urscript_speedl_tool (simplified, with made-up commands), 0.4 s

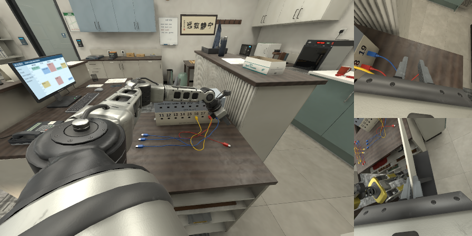R 522 173 -117, -30 82 50, 94 35 0, 4. L 264 377 511, 65 76 10, 15 0 -99, 28. Base. Head 55 35. Camera 503, 0 57 82, 100 0 0

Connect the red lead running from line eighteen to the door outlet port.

right: speedl(in_tool([0.000, 0.000, 0.000, 0.00, 0.00, 0.00]), a=5)
right: rq_move(255)
left: speedl(in_tool([-0.039, 0.063, 0.029, -0.78, -0.06, 0.96]), a=5)
left: rq_move(190)
set_base([0.000, 0.000, 0.000])
set_head([0.00, 0.00])
